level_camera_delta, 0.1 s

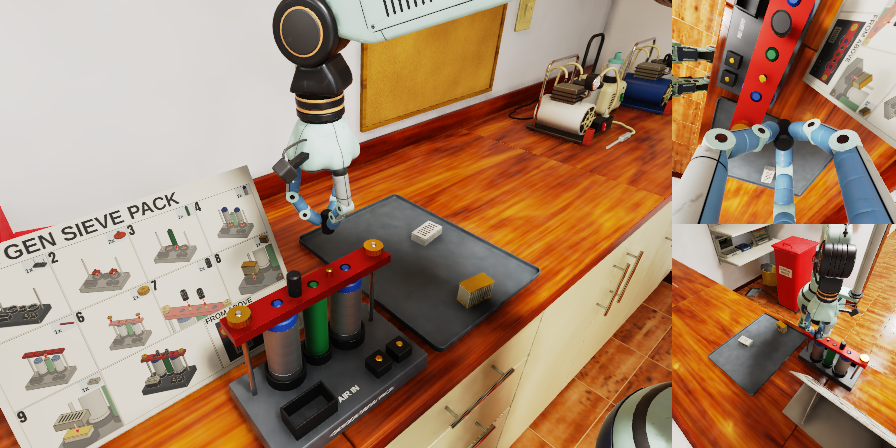R -19 324 513, 2 100 2, -54 -1 84, 12, tips 0 -14 145, 12 7 145, -12 8 145. Base. Camera 570, -1 55 83, 100 2 0

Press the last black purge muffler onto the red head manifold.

R502485456499500499501t500522486i473484479m527484479 B500500500
